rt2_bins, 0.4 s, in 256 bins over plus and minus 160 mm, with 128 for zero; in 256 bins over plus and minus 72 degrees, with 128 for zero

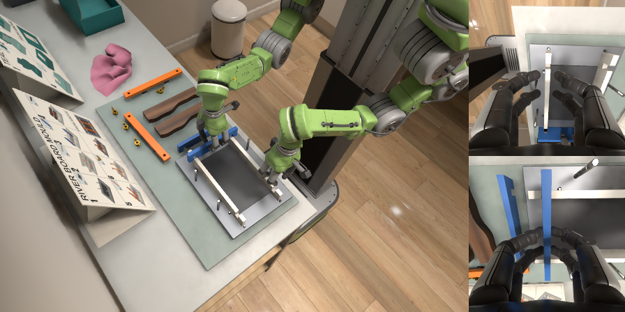R 437 -101 919, -1 1 -100, 1 100 1, 6, tips 18 -10 146, 18 11 146, -18 11 146, -18 -11 146. L 368 117 947, 0 0 -100, 100 -2 0, 20, tips 18 18 147, 18 -18 146, -18 -18 147, -18 18 147. Base. Camera 794 357 1789, -37 -37 -85, -78 62 7

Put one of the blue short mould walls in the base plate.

0 128 128 120 128 127 128 255 128 128 128 128 128 128 128 128 128 128 128 128 128 128 128 128 128 128 215 128 128 128 128 128 128 128 128 128 128 128 128 128 128 128
